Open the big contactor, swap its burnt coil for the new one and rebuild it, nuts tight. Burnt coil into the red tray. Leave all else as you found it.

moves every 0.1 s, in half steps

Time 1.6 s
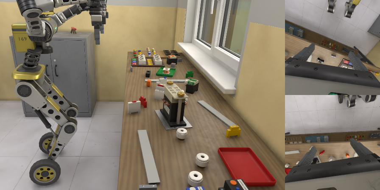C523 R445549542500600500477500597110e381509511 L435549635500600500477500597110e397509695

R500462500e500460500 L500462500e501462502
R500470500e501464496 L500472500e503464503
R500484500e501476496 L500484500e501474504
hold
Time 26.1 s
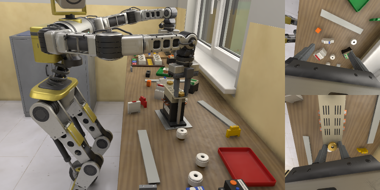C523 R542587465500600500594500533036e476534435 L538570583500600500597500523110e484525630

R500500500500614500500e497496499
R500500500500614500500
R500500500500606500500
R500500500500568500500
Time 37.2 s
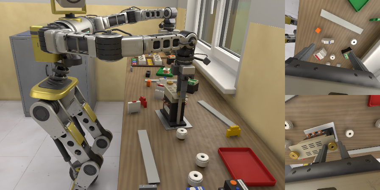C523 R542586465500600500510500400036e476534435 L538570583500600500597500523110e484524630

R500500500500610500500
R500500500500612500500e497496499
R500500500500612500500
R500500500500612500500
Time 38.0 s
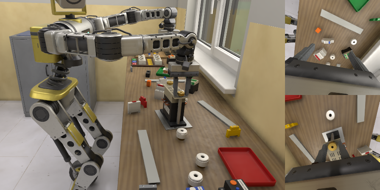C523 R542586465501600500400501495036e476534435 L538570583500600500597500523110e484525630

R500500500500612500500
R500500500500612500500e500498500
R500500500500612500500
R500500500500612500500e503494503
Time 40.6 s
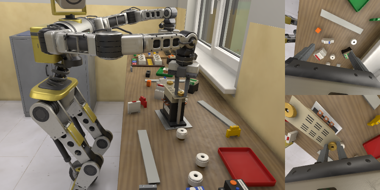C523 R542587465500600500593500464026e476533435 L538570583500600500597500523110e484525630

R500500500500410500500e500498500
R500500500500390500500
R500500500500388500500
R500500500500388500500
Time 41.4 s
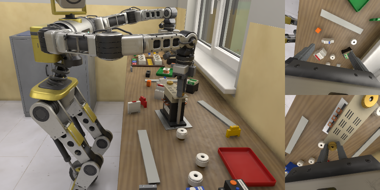C523 R542586465500600500539500592026e476534435 L538570583500600500597500523110e484525630

R500500500500388500500e500500500
R500500500500390500500
R500500500500390500500
R500500500500388500500e500496500
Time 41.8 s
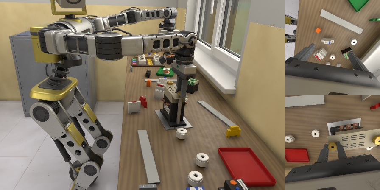C523 R542586465500600500461500592026e476534435 L538570583500600500597500523110e484525630

R500500500500388500500
R500500500500388500500
R500500500500388500500
R500500500500388500500e503498501
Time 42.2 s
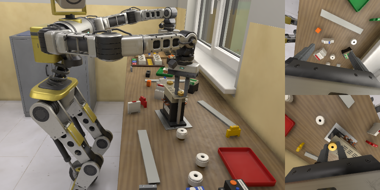C523 R542586465500600500406500534026e476534435 L538570583500600500597500523110e484525630

R500500500500388500500
R500500500500388500500
R500500500500388500500
R500500500500388500500e497498499
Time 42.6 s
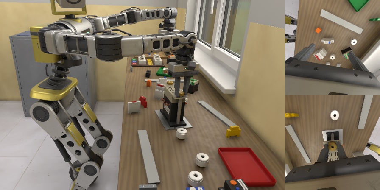C523 R542586465500600500411500455026e476535435 L538570583500600500597500523110e484525630

R500500500500388500500
R500500500500390500500
R500500500500390500500
R500500500500388500500e500498500
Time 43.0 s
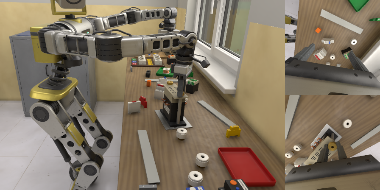C523 R542586465500600500471500404026e476535435 L538570583500600500597500523110e484525630

R500500500500394500510
R500500500500432500500
hold
hold
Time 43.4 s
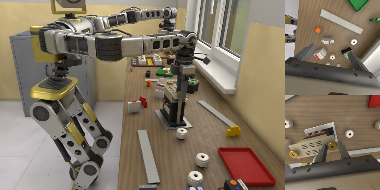C523 R542586465500600500521500402036e476535435 L538570583500600500597500523110e484524630

hold
hold
R500500500500544500500
R500500500500590500500
R500500500500610500500e497494499
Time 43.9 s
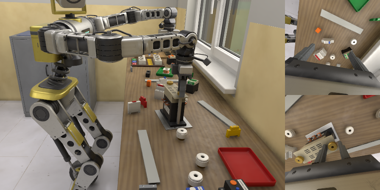C523 R542586465500600500490500401036e476535435 L538570583500600500597500523110e484524630

R500500500500610500500
R500498500500610500500
R500498500500610500500
R500500500500612500500e497496499
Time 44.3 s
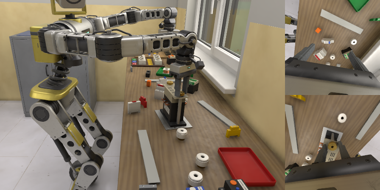C523 R542586465500600500421500438036e476535435 L538570583500600500597500523110e484525630

R500500500500612500500
R500500500500610500500
R500500500500610500500
R500500500500610500500e503494503
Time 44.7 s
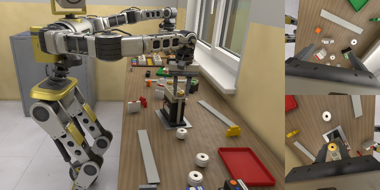C523 R542586465500600500401500515036e476535435 L538570583500600500597500523110e484525630

R500500500500610500500
R500500500502612499500
R500500500502612499500
R500500500500610500500e500496500
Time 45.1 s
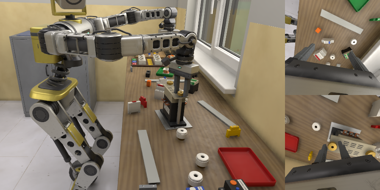C523 R542586465501600500443500582036e476534435 L538570583500600500597500523110e484525630

R500500500501610502500
R500500500500610500500
R500502500500612500500e501494502
R500500500500610500500
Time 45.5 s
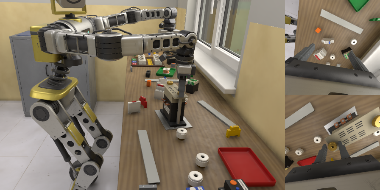C523 R542586465500600500519500598036e476533435 L538570583500600500597500523110e484525630

R500498500500610500500
R500498500500610500500
R500500500500612500500
R500500500500612500500e497496499
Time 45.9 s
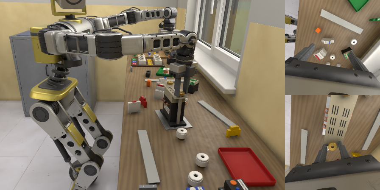C523 R542586465500600499584500554036e476533435 L538570583500600500597500523110e484525630

R500500500500610500500
R500500500500610500500
R500502500500604500500e497498499
R500500500500566500500
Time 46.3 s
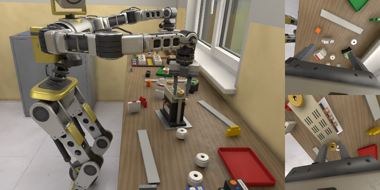C523 R542586465499600500598500478036e476533436 L538570583500600500597500523110e484525630

hold
R500500500500504500500
R500500500500500500463
hold
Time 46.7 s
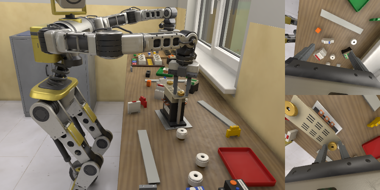C523 R542586465499600500594500467036e476532436 L538570583500600500597500523110e484525630

hold
hold
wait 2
R500500500500458500500
R500500500500414500500
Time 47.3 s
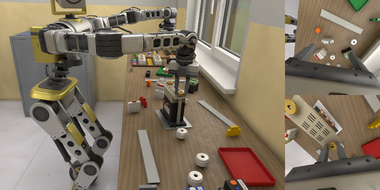C523 R542586465499600500598500478026e476533436 L538570583500600500597500523110e484525630

R500500500500394500500
R500500500500394500500e500498500
R500500500500394500500
R500500500500394500500
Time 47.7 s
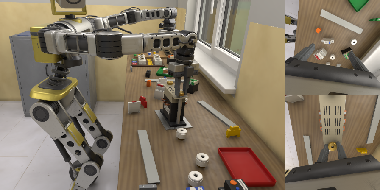C523 R542586465500600499585501552026e476533435 L538570583500600500597500523110e484525630

R500500500502394499500
R500500500500394500500e500496500
R500500500500394500500
R500500500500394500500
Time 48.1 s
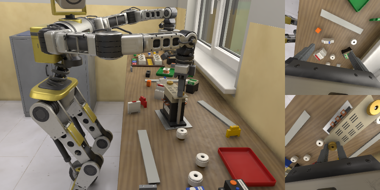C523 R542586465500600500525500597026e476533435 L538570583500600500597500523110e484525630

R500500500500394500500
R500500500500394500500e503498501
R500500500500394500500
R500500500500394500500
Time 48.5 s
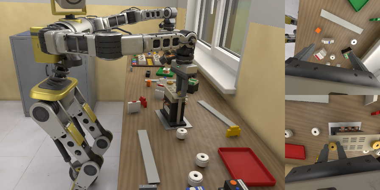C523 R542586465500600500450500587026e476533435 L538570583500600500597500523110e484525630

R500500500500394500500
R500500500500394500500e500498500
R500500500500392500500
R500500500500392500500
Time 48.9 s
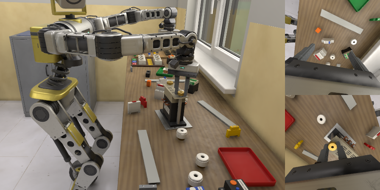C523 R542586465500600500404500527026e476534435 L538570583500600500597500523110e484525630

R500500500500394500500
R500500500500394500500e500500500
R500500500500394500500
R500500500500394500500
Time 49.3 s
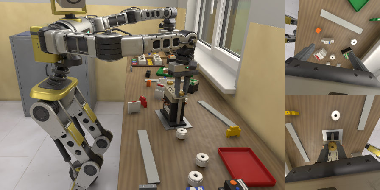C523 R542586465500600500413500451026e476534435 L538570583500600500597500523110e484524630

R500500500500394500500e503498503
R500500500500394500500
R500500500500394500500
R500500500500400500500
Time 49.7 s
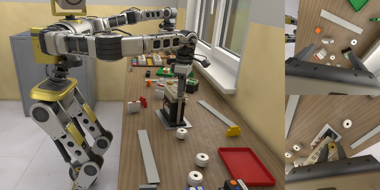C523 R542586465500600500471500404026e476535435 L538570583500600500597500523110e484525629

R500500500500436500500
hold
hold
hold
R500496500
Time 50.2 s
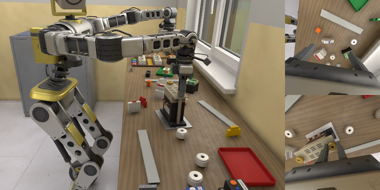C523 R542586465500600500499500400026e476535435 L538570583500600500597500523110e484525629

R500492500e497486499
R500488500e497486499
R500488500
R500492500
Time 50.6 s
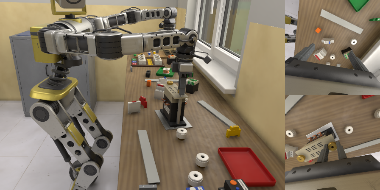C523 R542584465500600500499500400026e476533435 L538570583500600500597500523110e484525630

hold
hold
hold
R494474500500514500500
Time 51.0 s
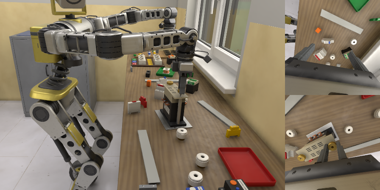C523 R542583465500600500499500400026e476533435 L538570583500600500597500523110e484525630

R483452499500530500500
R454466500500538500500
R427502500500538500500
R418534498500536500500
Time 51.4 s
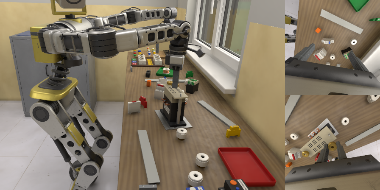C523 R533578465500600500475500403026e471531428 L538570583500600500597500523110e484525630

R422554499501536502500
R429570501501538502500e457524457
R435576501500538500500e465524467
R444582501500538500500e470526472
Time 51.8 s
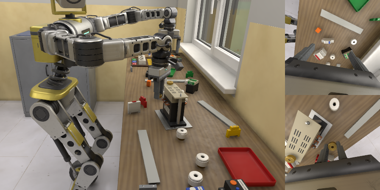C523 R518591465501600500450500414026e462536419 L538570583500600500597500523110e484525630

R452586500501538502500
R464590499501536502500
R475592500500536500500
R487584500500538500500
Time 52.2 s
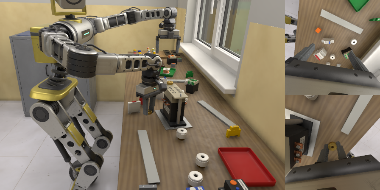C523 R510611465500600500428500430026e458544416 L538570583500600500597500523110e484525630

R496570501500538500500
R500548500500536500500
R500530500499534498516
R500514500499522498500
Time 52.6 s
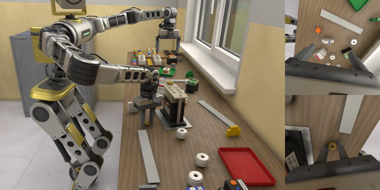C523 R509622465500600500412500452042e458549417 L538570583500600500597500523110e484525630

R500504500500508500500
hold
hold
hold
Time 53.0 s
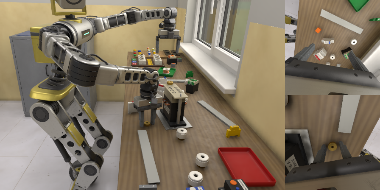C523 R509622465500600500410500455042e458549417 L538570583500600500597500523110e484525630

R500476500500514500500
R500450500500530500500
R503428501500536500500e498466494
R504420505500536500500
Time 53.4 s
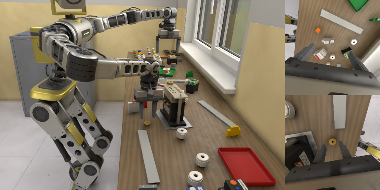C523 R510611465500600500403500475042e458545416 L538570583500600500597500523110e484525630

R508416512500536500500
R512420519500536500500
R522424529500536500500
R528428537501536502500
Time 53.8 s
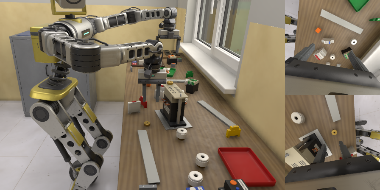C523 R513594470500600500400500501042e461539418 L538570583500600500597500523110e484525630

R536436548501536502500
R539442553500536500500
R543450556500536500500
R544456560500534500500e548474558
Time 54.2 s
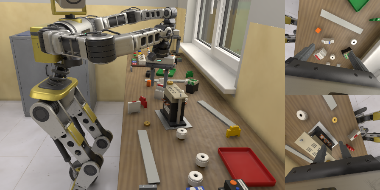C523 R521582481500600500404500528042e471534428 L538570583500600500597500523110e484525630

R546458561500534500500e545470564
R546460559500536500500
R543468556499536498500
R539480551499536498500
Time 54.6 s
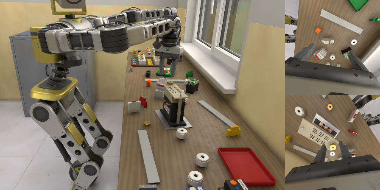C523 R531575494500600500414500552042e480529441 L538570583500600500597500523110e484525630

R528502537500536500500
R520518525502534499500
R510518512502520499500
R503508503499506498500
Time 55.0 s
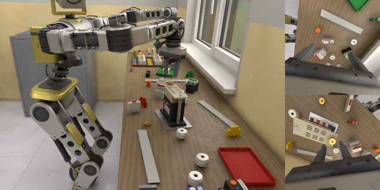C523 R534577498500600500426500567042e483530448 L538570583500600500597500523110e484525630

hold
R500500500500500500500
hold
hold
hold
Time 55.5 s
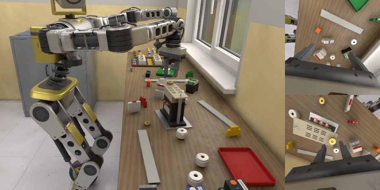C523 R534577498500600500426500567042e483530448 L538570583500600500597500523110e484525630

R500508500500514500500
R500516500500526500500
R499520498500532500500
R500520500500534500500
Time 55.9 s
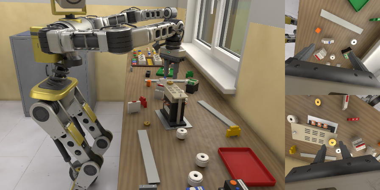C523 R534580498500600500437500578042e483531448 L538570583500600500597500523110e484525630

R500522500500534500500
R500522500500532500500e499504498
R500526500500522500500e499504498
R500528500500520500500
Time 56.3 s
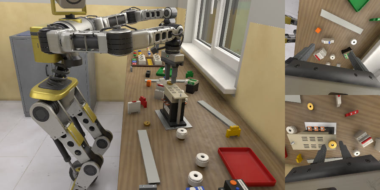C523 R534585498500600500456500590042e483533448 L538570583500600500597500523110e484525630

R500520500500552500500
R502508499500588500500
R500500500500606500500
R500500500500612500500e500496500
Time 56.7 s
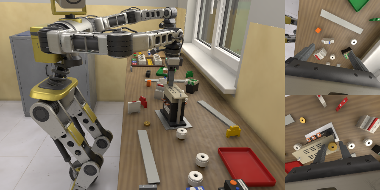C523 R534587498500600500508500600042e483535448 L538570583500600500597500523110e484525630

R500500500500612500500
R500498500500612500500
R500500500500612500500e500496500
R500500500500612500500
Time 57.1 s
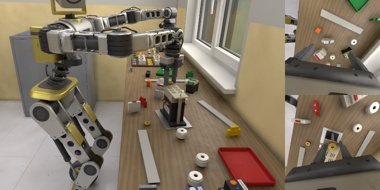C523 R534587498500600500579500562042e483534448 L538570583500600500597500523110e484524630

R500498500500612500500
R500500500500606500500e501492502
R500500500500568500500
hold
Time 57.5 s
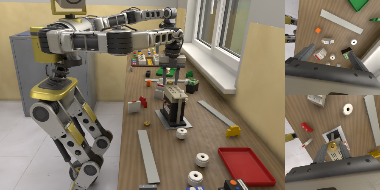C523 R534587498500600500600500497042e483532448 L538570583500600500597500523110e484525630

hold
R500500500500500500460
R500500500500500500460
R500500500500500500460
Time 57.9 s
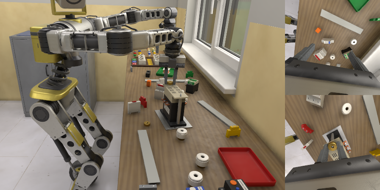C523 R534587498500600500600500495026e483532448 L538570583500600500597500523110e484525630

hold
hold
hold
R500500500500454500500
R500500500500408500500
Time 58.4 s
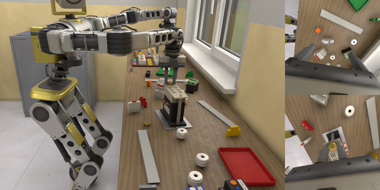C523 R534587498500600500598500517026e483533448 L538570583500600500597500523110e484525630

R500500500500390500500
R500500500500388500500
R500500500500388500500e500500500
R500500500500388500500
